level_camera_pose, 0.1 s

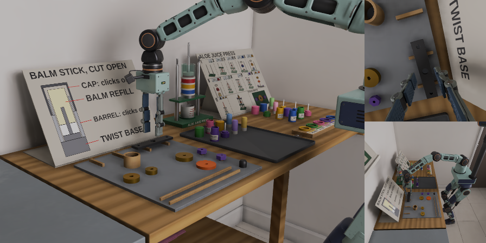R -91 368 1292, 0 100 -1, -75 0 67, 44. Base. Camera 441, 0 26 97, 100 -1 0
R477592573500600499425500567044 B500500500

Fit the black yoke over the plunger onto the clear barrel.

R477593573499600499425500567044
